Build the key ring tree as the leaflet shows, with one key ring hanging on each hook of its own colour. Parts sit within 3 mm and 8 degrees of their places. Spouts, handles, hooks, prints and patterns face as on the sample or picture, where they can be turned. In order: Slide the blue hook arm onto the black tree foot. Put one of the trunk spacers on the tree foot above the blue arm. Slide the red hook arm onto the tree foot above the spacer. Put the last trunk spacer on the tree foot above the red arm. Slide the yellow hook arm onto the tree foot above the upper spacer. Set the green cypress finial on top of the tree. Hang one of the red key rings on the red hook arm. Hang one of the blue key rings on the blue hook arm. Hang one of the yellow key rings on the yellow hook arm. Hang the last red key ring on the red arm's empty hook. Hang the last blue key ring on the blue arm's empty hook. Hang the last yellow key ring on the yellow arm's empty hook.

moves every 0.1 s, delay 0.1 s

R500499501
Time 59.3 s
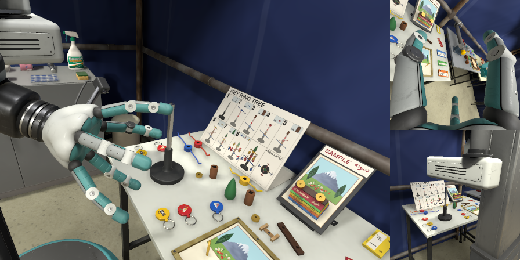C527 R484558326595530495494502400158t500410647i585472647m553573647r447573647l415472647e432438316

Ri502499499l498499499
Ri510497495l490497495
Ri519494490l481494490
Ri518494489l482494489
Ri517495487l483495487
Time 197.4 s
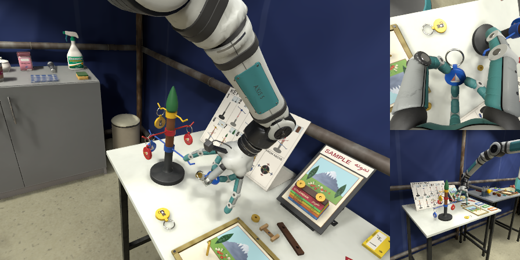C527 R523607380453586520562516577037t500474632i590471645m516522632r485522631l411471645e484491322

R493494500500523518500
R493497501499524519500
R493500502498524518500
R493503503497524517500r505495497
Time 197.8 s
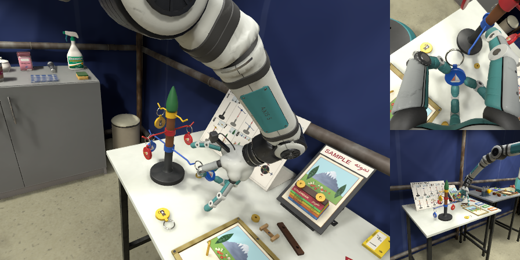C527 R520605381442573536577534554037t500474632i589471645m516522632r485522631l411471645e487496317

R492506503496524517500
R492509504496523516500
R493510504495522514500
R494511503495518511500
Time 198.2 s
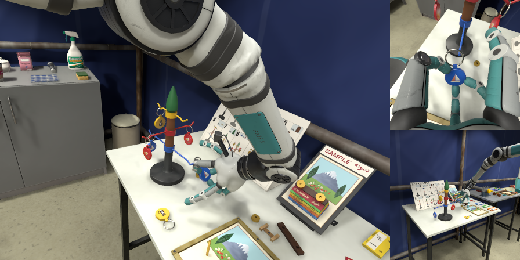C527 R517608384442560555578560518037t500475632i589471645m516522632r485522632l411471645e488499314

R495509503497512507500
R497505502499506503500
hold
R499498499500500500500m494494495r504494497
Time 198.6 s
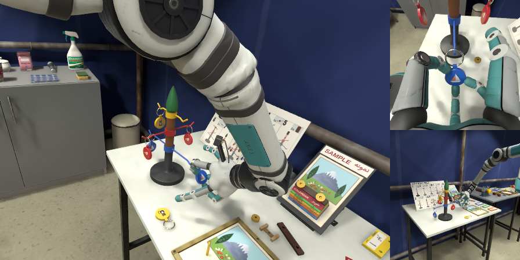C527 R515611385446557561574567503037t500475632i589471645m516522632r485522632l411471645e488501313

hold
R499499500
R495503503500501500500
R491507507500503501500
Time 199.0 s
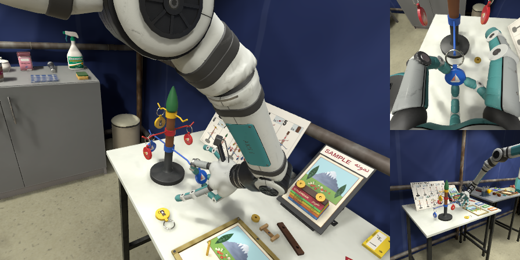C527 R515611386446557561574567503037t500475632i589471645m515522632r485522632l411471645e488501313

R490508508
R491508508
R494508506
R496507503
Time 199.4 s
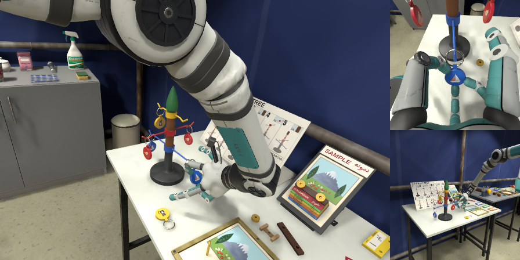C527 R511615389446557562573568501037t500475632i589471645m515522632r485522632l411471645e487503315

R498503501
hold
R499499499
hold
Rt500506496m497495497r504496497
Rt500502499m499498499r501498499
Rt500499500m500501500r499500500
